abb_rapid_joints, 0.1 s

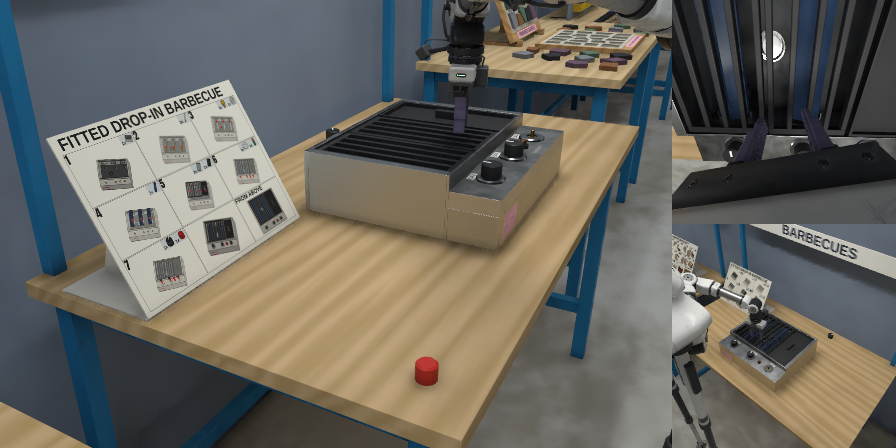R joints -59 107 98 127 82 74 -79, 626 -22 169, 1 0 -100, 23 -97 0, 48. Torso joints 670. Base. Camera 217 1217 543, 45 -79 -42, -88 -48 -2
MoveAbsJ [-58.9,106.6,98.2,126.9,81.8,73.6,-79.1], vmax, fine, tool0;
g_MoveTo 48.4;
Set_torso [670.3];
Set_base [0.0,0.0,0.0];

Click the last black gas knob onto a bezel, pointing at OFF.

MoveAbsJ [-58.8,106.6,98.2,126.9,81.8,73.6,-79.1], vmax, fine, tool0;
Set_base [35.5,-36.7,0.1];
